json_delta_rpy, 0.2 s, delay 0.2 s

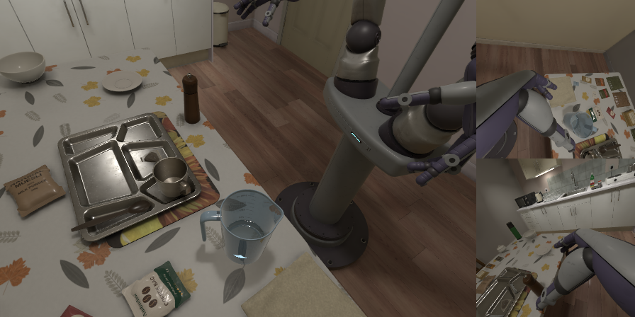R 455 -194 1076, 73 31 -61, 37 -93 -3, 106, tips 16 -12 136, 28 115 137, 5 116 138, -18 116 134. L 390 396 1108, 78 -19 -60, 24 -79 56, 101, tips 17 12 136, 28 -115 137, 6 -96 138, -16 -102 136. Camera 737 618 1379, -22 -64 -74, -96 26 7

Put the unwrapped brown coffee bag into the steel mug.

{"left": {"grip": 0.67}}
